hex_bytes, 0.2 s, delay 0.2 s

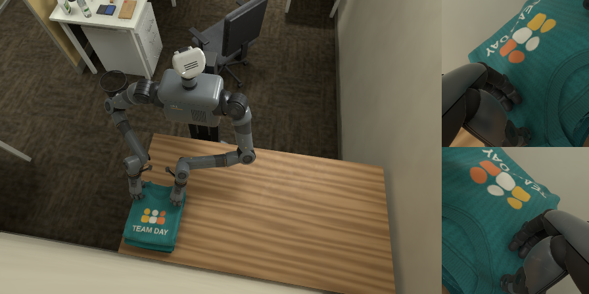R -449 1467 388, 4 100 6, -8 6 -100, 35, tips 16 21 123, 26 73 125, 6 73 125, -15 73 121. L -251 1468 357, -2 100 7, 29 -6 95, 35, tips 17 -21 123, 26 -73 124, 6 -72 124, -15 -73 121. Base. Camera 1557, 0 91 41, 100 0 0

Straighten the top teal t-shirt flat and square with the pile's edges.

80480681785A817802A1F80080080080080080080080080080080080080180681A7A47FD7FBA28800800800800800800800800800800800800800800800
